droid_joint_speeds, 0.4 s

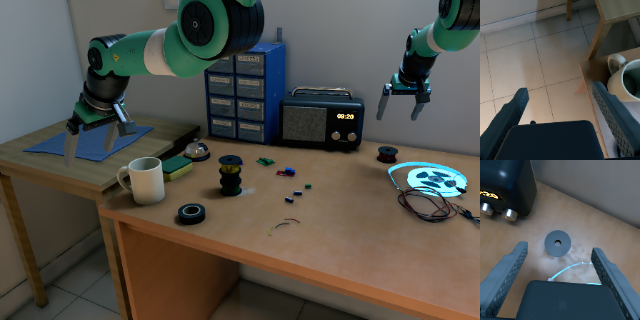R joints 31 1 73 2 -43 -4, 326 -390 146, 45 -24 -86, -48 -88 0, 80. L joints 30 0 83 0 -50 0, 344 398 187, 47 27 -84, 50 -87 0, 80. Torso joints 509. Base. Camera -446 395 500, 84 -35 -42, -39 -92 -3

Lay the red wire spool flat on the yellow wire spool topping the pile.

[0.00, 0.00, 0.00, 0.00, 0.00, 0.00, 0.00, 0.00, 0.00, 0.00, 0.00, 0.00, 0.00, 0.00, -0.088, 0.000, 0.000, 0.000]
